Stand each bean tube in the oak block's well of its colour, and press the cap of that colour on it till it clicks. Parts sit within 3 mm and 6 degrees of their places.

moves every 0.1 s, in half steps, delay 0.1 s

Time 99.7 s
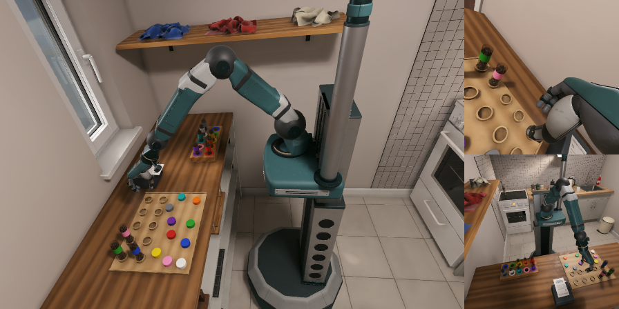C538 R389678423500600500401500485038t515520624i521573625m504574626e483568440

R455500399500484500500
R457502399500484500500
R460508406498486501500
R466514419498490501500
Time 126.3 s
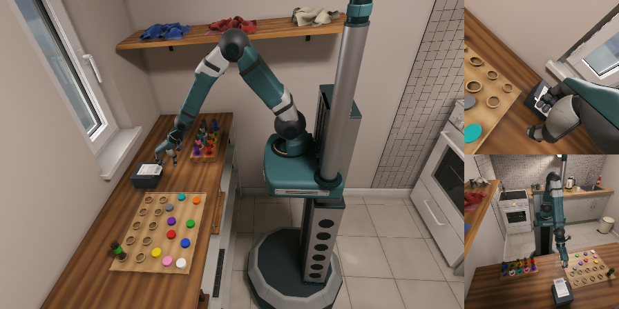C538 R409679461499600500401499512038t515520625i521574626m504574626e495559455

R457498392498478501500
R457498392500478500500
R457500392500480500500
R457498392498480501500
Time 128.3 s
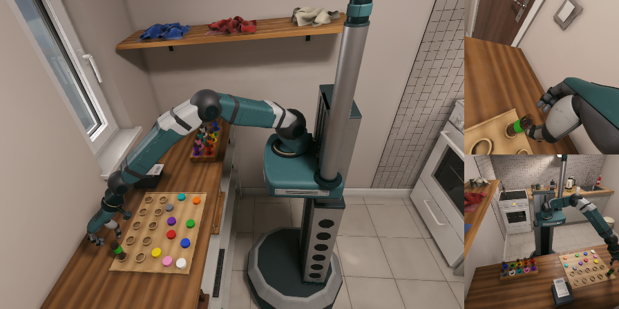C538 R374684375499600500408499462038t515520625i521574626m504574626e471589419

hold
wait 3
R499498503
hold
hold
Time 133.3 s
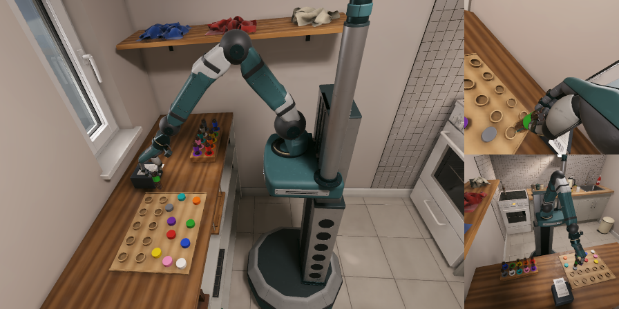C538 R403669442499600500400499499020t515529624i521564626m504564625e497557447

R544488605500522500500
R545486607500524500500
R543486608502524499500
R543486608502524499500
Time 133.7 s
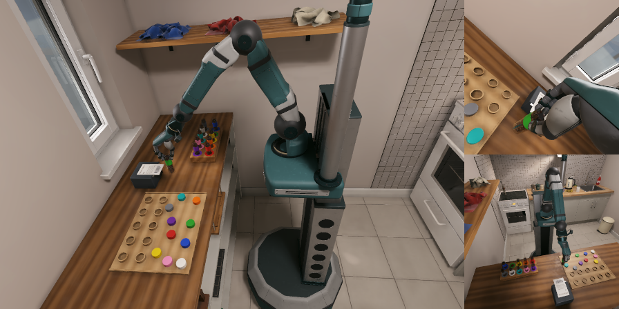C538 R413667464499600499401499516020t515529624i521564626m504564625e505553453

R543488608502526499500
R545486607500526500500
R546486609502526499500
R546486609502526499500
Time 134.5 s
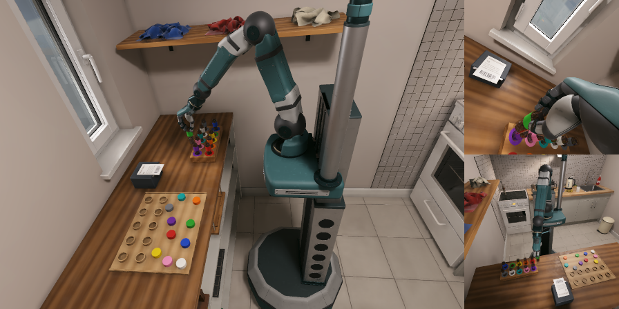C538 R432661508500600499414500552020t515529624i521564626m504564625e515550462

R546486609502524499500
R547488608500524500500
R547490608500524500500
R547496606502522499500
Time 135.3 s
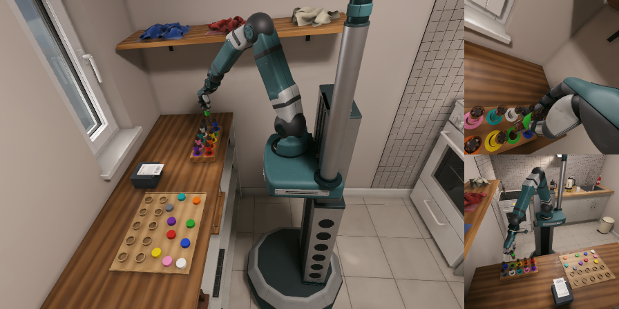C538 R450661551500600500437500578020t515529624i521564626m504564625e516554477

R511580522502504499500
R504576509
R501562504
R500542500
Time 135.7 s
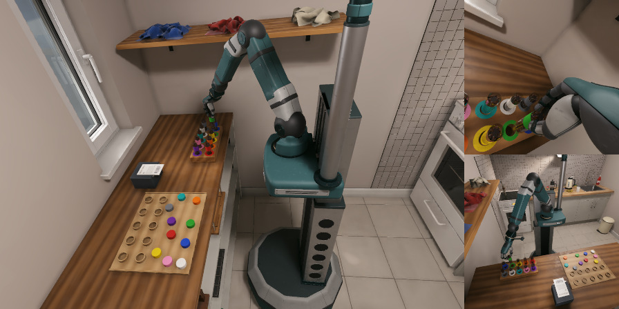C538 R453677557500600500440500580020t515529624i521564626m504564625e510561487

R501520497
hold
R500500500
hold
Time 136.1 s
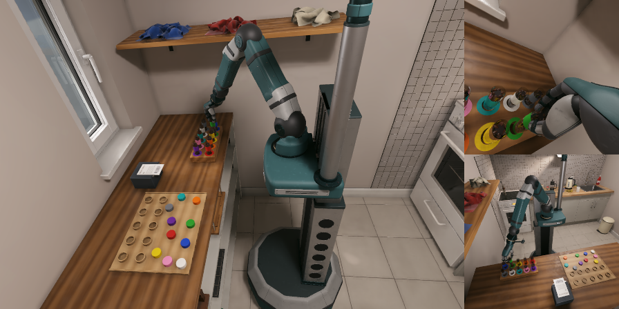C538 R453683557500600500440500580020t515529624i521564626m504564625e508564490

R500502500
R499504498501502502500
R499508498501502504500
R499510498
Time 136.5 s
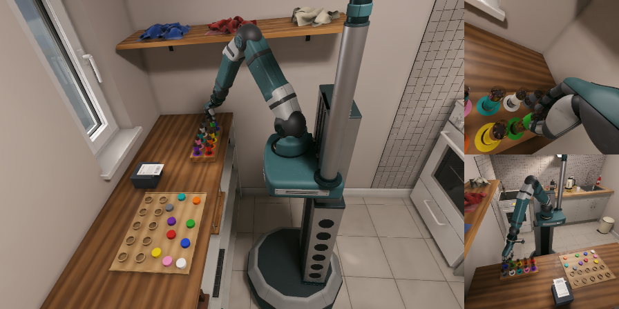C538 R453683557499600500441499580020t515529624i521564626m504564625e508564490

R499512498501500502500
R500516500
R500522500
R500526500
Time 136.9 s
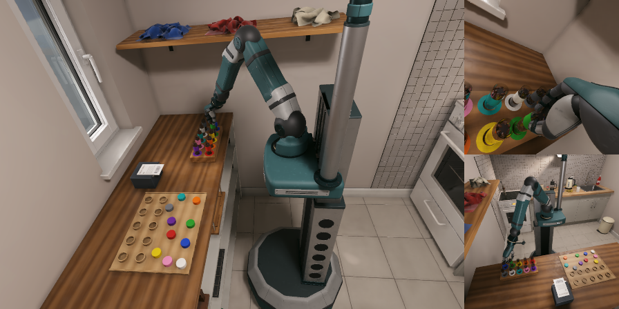C538 R452687557498600501441498581020t515529624i521564626m504564625e507565492

R500528500
R500522500
R500514500
R500506500
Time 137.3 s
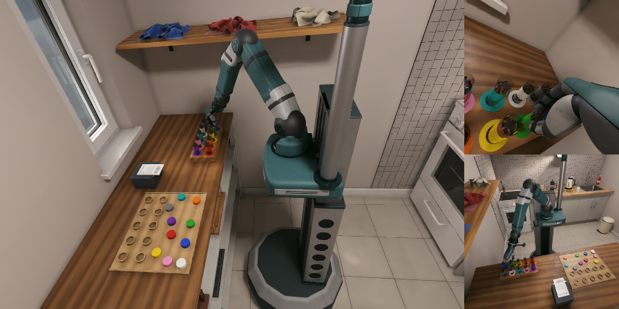C538 R452692557498600501441498581020t515529624i521564626m504564625e505568494

hold
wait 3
R502502499
R502502499500500500500
hold
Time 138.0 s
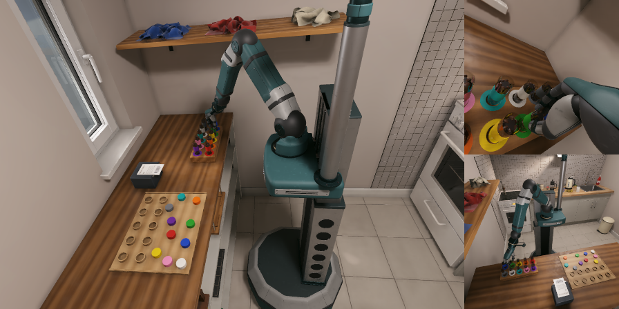C538 R453693557498600501441498581020t515529624i521564626m504564625e504569495

hold
Rt501508498i500494498m500497499
Rt500499500i500499500m500499500
Rt500498500i500502500m500502500
Rt500497500i500504500m500505500
Rt500494500i500508500m500507500
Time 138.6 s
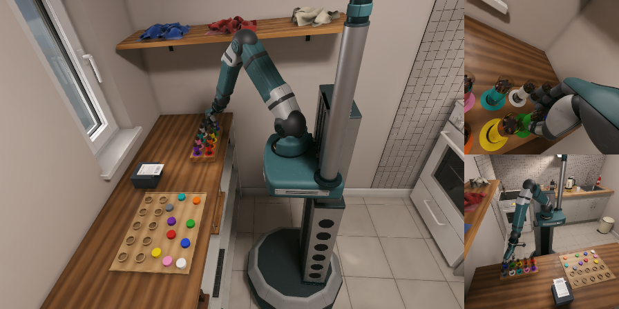C538 R453693557498600501441498581023t515526624i521565626m504565626e504569495

Rt500495500
Rt500498500i500503500
hold
R500490500t500496500i500504500m500505500
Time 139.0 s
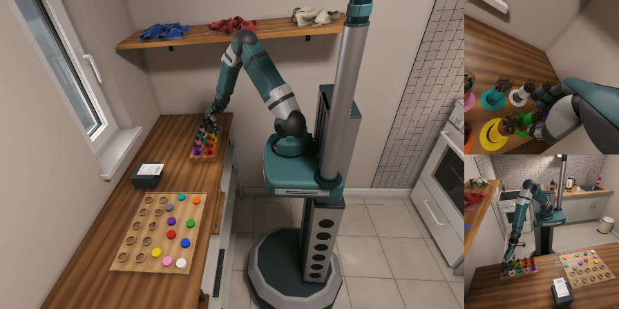C538 R453693557498600501441498581035t515522624i521572626m504572626e504569495

R500470500
R499452492t500496500
R493438477500496500500
R485440452500492500500
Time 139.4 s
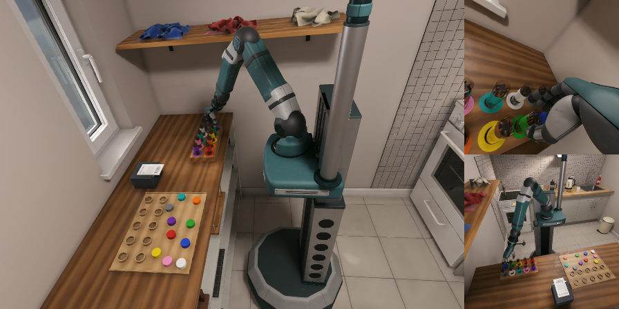C538 R452685555498600501440498580043t515518624i521576626m504577626e508563489

R479458425500486500500
R471480406500482500500
R466498399499480498500
R464508394499478498500
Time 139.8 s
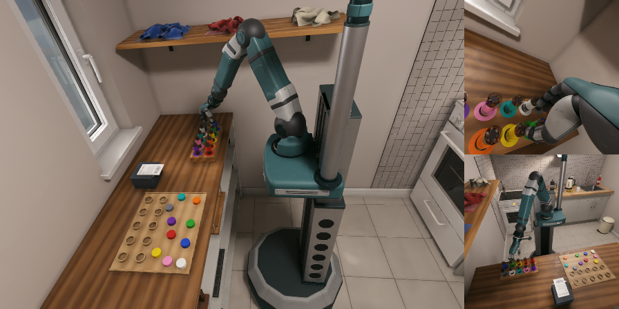C538 R448678541498600501433497574044t515518624i521576626m504577626e510558481

R465514391499476498500
R465516391500476500500
R465518391498476501500
R463516392497474499500
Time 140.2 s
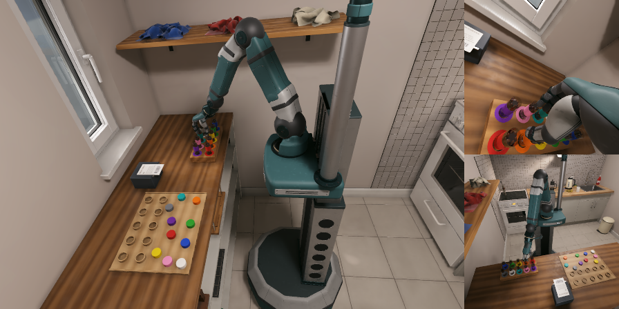C538 R442680519498600501421498561044t515518624i521576626m504577626e508556473

R463516390499472498500
R464516389500472500500
R464516389498474501500
R464518389497472499500
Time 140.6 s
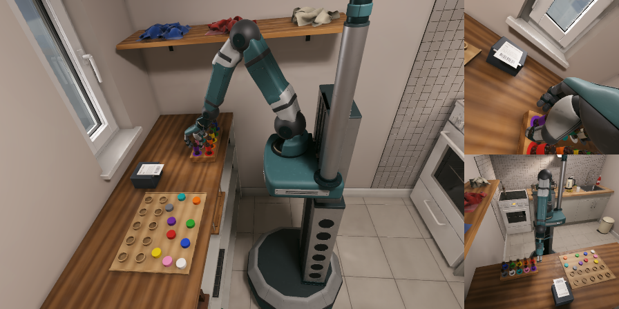C538 R435684496499600501410499544044t515518624i521576626m504577626e503556466

R464518387499472498500
R464518387498472501500
R466518389498472501500
R467524390500472500500
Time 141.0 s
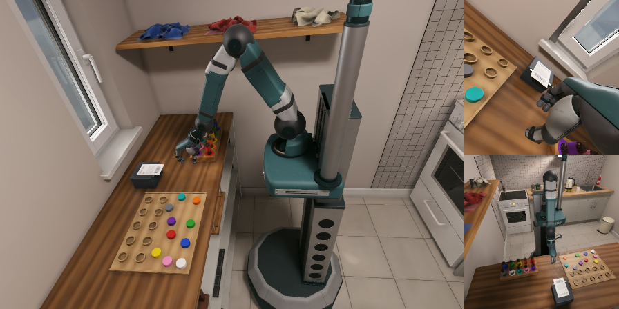C538 R428687473500600500403500524044t515518624i521576626m504577626e497557459

R466534393498474501500
R471546406498478501500
R478556429498484501500
R486556454498490501500
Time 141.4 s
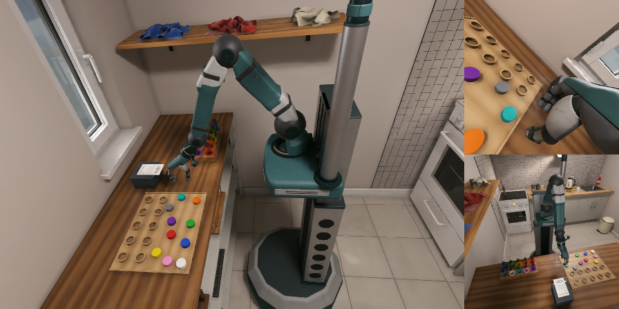C538 R421695451500600500400500505044t515518624i521576626m504577626e488563451

R492546475
R497530488
hold
hold
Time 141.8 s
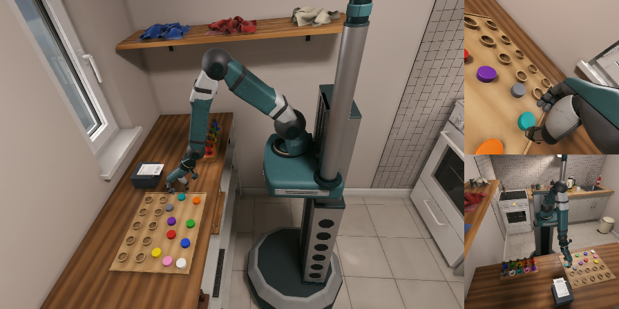C538 R419705445500600500400500501044t515518624i521576626m504577626e480570449

hold
R500500500
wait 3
R498500501
hold
hold
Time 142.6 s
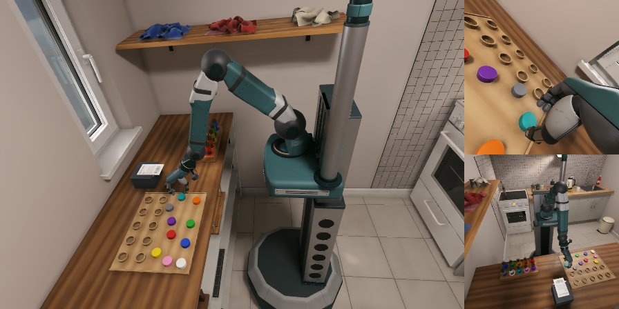C538 R419705445500600500400500501044t515518624i521576626m504577626e480570448

hold
R502510499502498499500
R501520497
R499526498
R500526500
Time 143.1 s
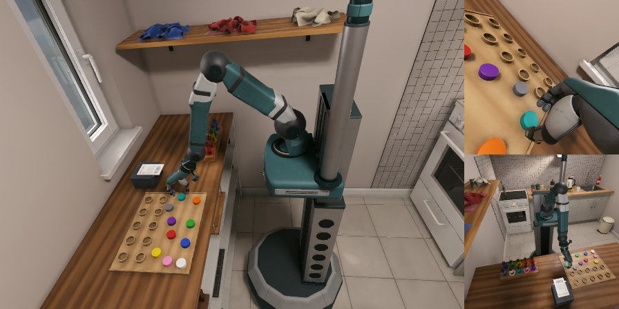C538 R419707445500600500400500500044t515518624i521576626m504577626e478572448

R502524499
R500518500
R500510500
hold
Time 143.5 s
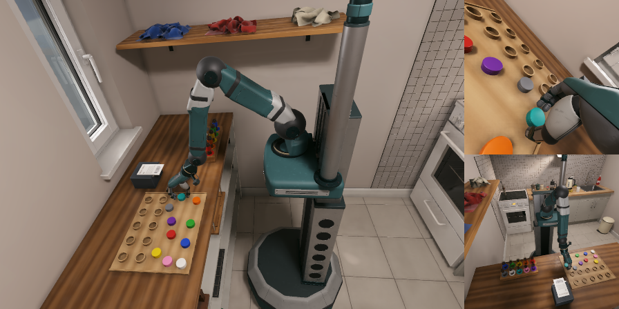C538 R419712444500600500400500500044t515518624i521576626m504577626e475575448

hold
Rt500506500i500493500m500494500
hold
Rt500506500i500493500m500494500
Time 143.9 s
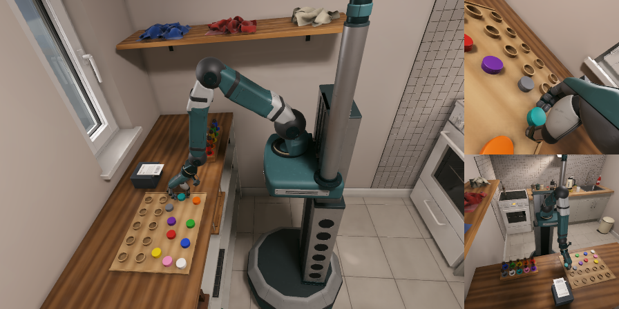C538 R419712444500600500400500500038t515520624i521572626m504574626e474576448

Rt500505500i500493500m500494500
Rt500499500i500498500m500494500
Ri500498499m500494500
Rt500504499i500494498m500499499
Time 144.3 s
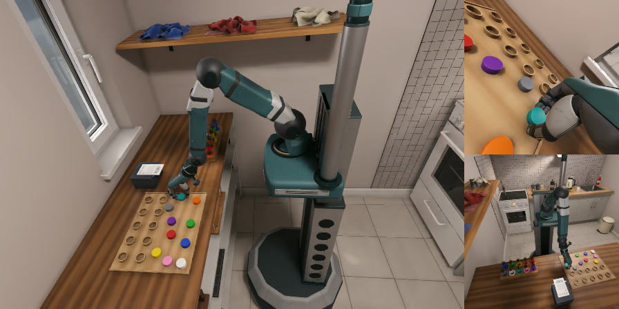C538 R419712444500600500400500500031t515521625i521568626m504567626e474576448

Rt500511498i500493498
Rt500510498i500494499
Rm501499500
Rt502508499
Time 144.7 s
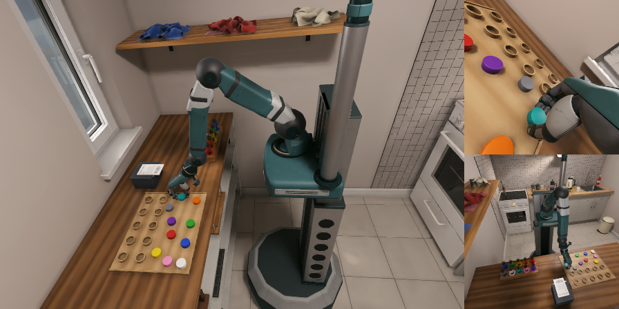C538 R419712445500600500400500500029t514523624i522567626m504567625e474576448

Rm500498499
hold
hold
R501482502t501509499i499493499
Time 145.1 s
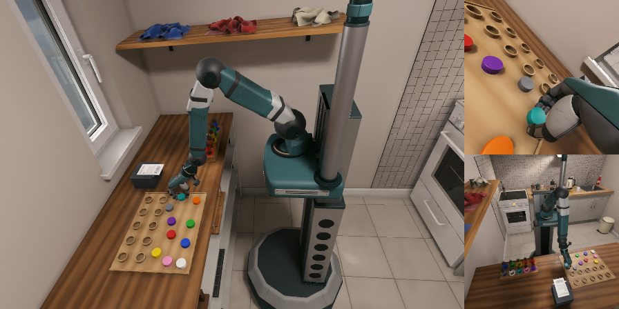C538 R419712445500600500400500500029t515523625i522567626m504567625e474576448

R500462506500502500500
R505448528500506500500t501509498
R511442554500512500500
R511446577500518500500i500492498
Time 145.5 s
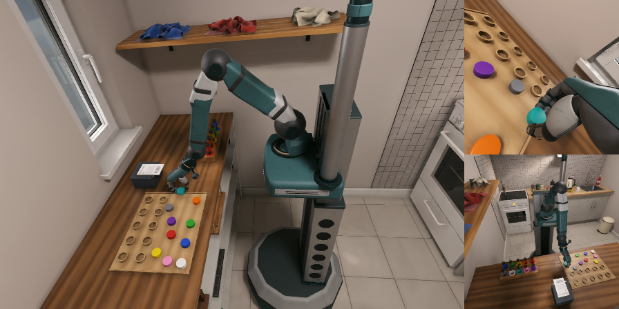C538 R420704449500600500400500503029t515523625i521567626m504567625e480570450

R516454593500522500500
R514458600500524500500
R516462604500526500500t501510498
R518464605500524500500
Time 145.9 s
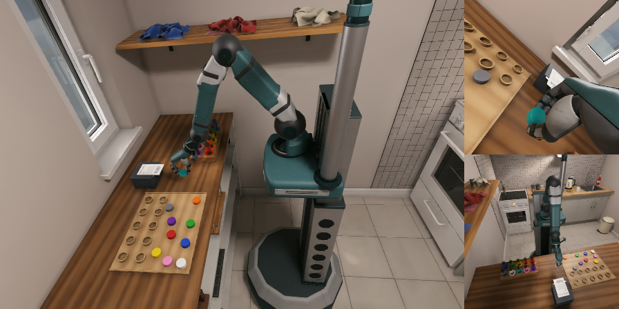C538 R423693468499600500402499520029t515523624i522567626m504567625e489563457

R517466607502524499500
R517466607502524499500
R517466607500524500500
R517466607500524500500
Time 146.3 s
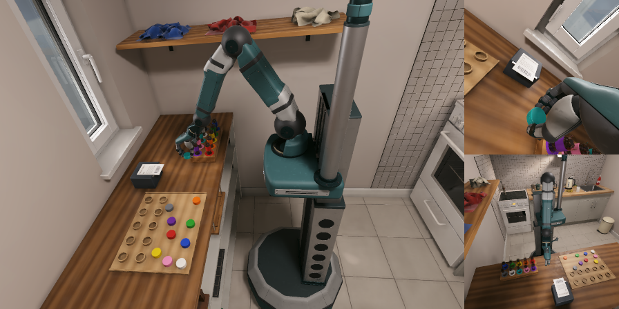C538 R426686490500600500408500538029t515523624i522567626m504567625e497559465

R519464607502522499500
R519464607502522499500
R519466607500522500500
R519468607500520500500
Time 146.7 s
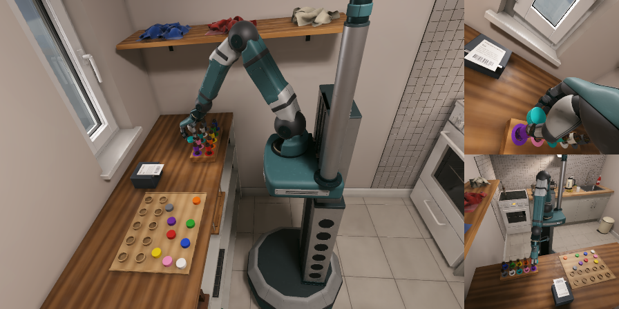C538 R430678513500600500416500554029t515523624i522567626m504567625e503557470

R519472607502520499500
R517484603502518499500
R516500595500516500500
R514524574500512500500
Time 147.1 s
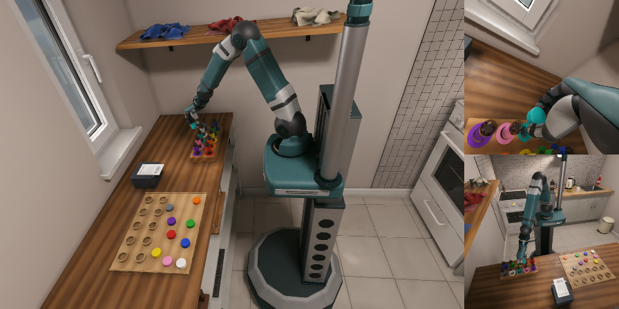C538 R433673535500600500424500565029t515523624i522567626m504567625e505558477

R512542551502508499500
R507542527
R504534511
R501520504501502502500
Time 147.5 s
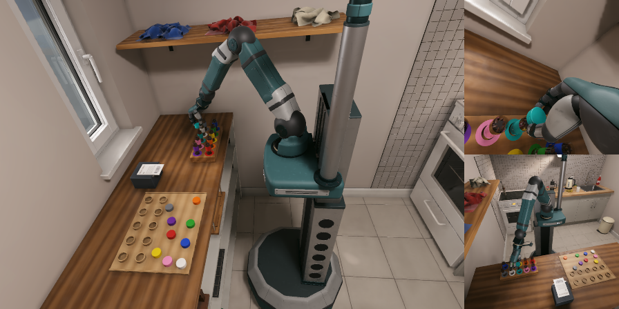C538 R434681544500600500428500569029t515523624i522567626m504567625e501564485

hold
hold
hold
R501506502495510504500
R501514504493518509500
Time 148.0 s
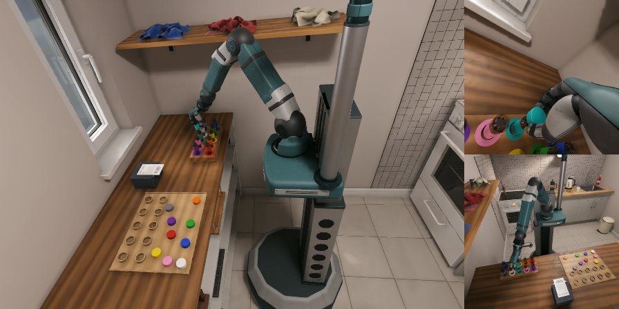C538 R434683545500600500428500570029t515523624i522567626m504567625e500565486

R501514504495514509500
R503510501
R502508499500500500500
R500510500
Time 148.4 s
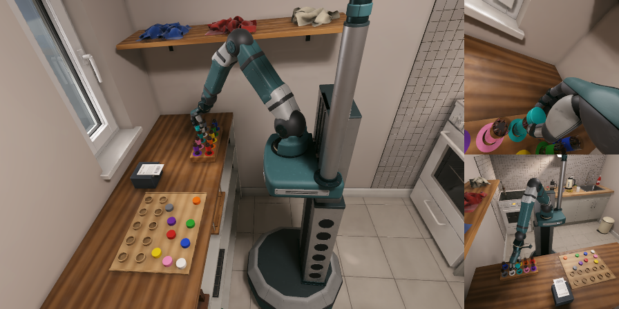C538 R434686545494600497435499576029t515523624i522567626m504567625e500566487

R500514500
R500516500
R500510500
hold
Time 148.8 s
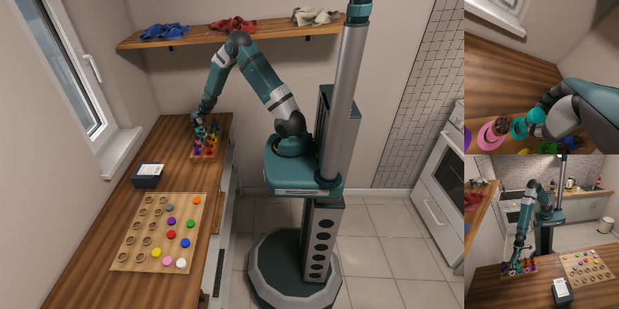C538 R435689545495600496435499576029t515523624i522567626m504567625e498568489

hold
Rt501507499i499494498m500499500
Rt500502500i500498500
Rt500499500i500501500m500501500
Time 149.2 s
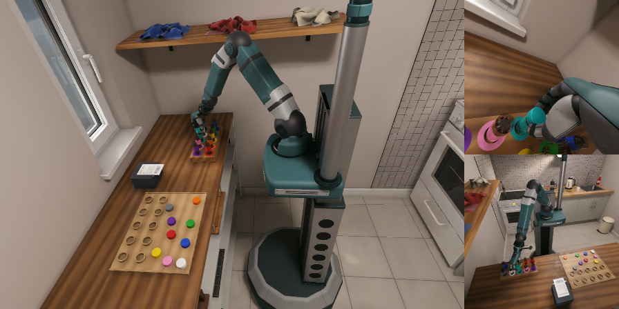C538 R435689545495600497435499576029t515523624i521567626m504567625e498568489

Rt500497500i500503500m500503500
Rt500495500i500505500m500506500
Rt500495500i500508499m500506500
Rt500499500i500505499
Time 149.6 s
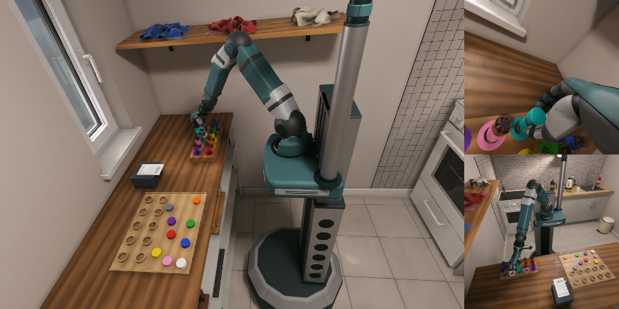C538 R435689545495600497435499576038t515519625i522572626m504571625e498568489

Rt500501500i500502499
R500498500t500502500
R500490500
R500482500500498500500i500499500
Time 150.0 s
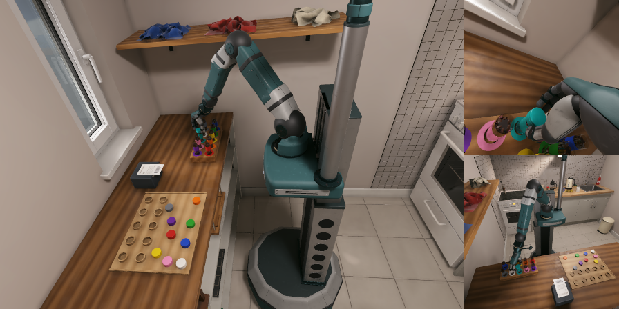C538 R435689545495600497435499576041t515519625i522575625m504574625e498568489

R499480498504490494500
R499482496507482491500
R499490496506486493500
hold
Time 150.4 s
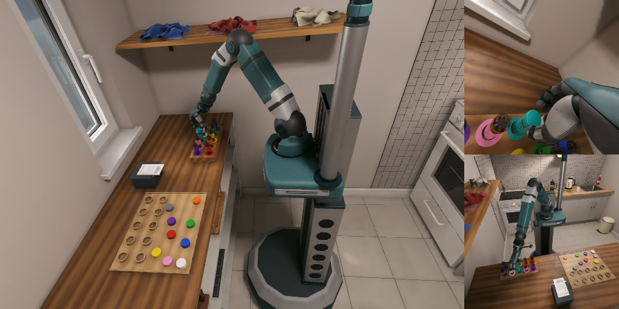C538 R434685545499600500429499570040t515519625i522574625m504574625e500566487

R500500500
Rt500507500i500495500m500494500
Rt500513500i500489500m500488500
Rt500512500i500489500m500488500
Rt500504499i499498500m500499500
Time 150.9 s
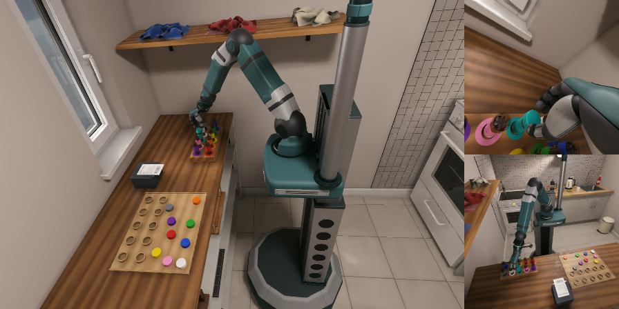C538 R434684545500600500428499569028t515525625i522569625m504568625e500566487

Rt501516495i499490497m501495498
Rt500505498i500496499m501498499
Rt502517494i500488496m500492497
Rt503525488i499483493m500490496
